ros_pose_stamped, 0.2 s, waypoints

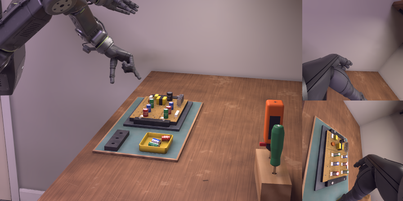R 482 -99 981, 18 -44 -88, 93 38 0, 60, tips 13 -10 103, 13 88 104, 5 37 62, -8 34 55, -18 32 50. L 528 241 1156, 83 -33 -45, -34 -94 7, 81, tips 13 10 103, 18 -89 104, 3 -89 105, -11 -90 102, -24 -88 86. Camera 402 -1690 1480, 10 94 -34, 99 -10 0
right_pose: {position: {x: 0.4818, y: -0.0986, z: 0.9813}, orientation: {x: 0.541, y: 0.805, z: -0.137, w: 0.201}}
right_gripper: {position: 0.0599}
right_thumb: {thumb_x: 0.0127, thumb_y: -0.0104, thumb_z: 0.1031}
right_index: {index_x: 0.0128, index_y: 0.0875, index_z: 0.1043}
right_middle: {middle_x: 0.0048, middle_y: 0.0368, middle_z: 0.0620}
right_ring: {ring_x: -0.0084, ring_y: 0.0338, ring_z: 0.0553}
right_little: {little_x: -0.0180, little_y: 0.0324, little_z: 0.0502}
left_pose: {position: {x: 0.5282, y: 0.2408, z: 1.1561}, orientation: {x: 0.841, y: -0.128, z: 0.512, w: 0.119}}
left_gripper: {position: 0.0806}
left_thumb: {thumb_x: 0.0127, thumb_y: 0.0103, thumb_z: 0.1033}
left_index: {index_x: 0.0177, index_y: -0.0890, index_z: 0.1043}
left_middle: {middle_x: 0.0033, middle_y: -0.0895, middle_z: 0.1053}
left_ring: {ring_x: -0.0105, ring_y: -0.0901, ring_z: 0.1021}
left_little: {little_x: -0.0236, little_y: -0.0879, little_z: 0.0857}

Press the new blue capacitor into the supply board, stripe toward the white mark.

finished: true
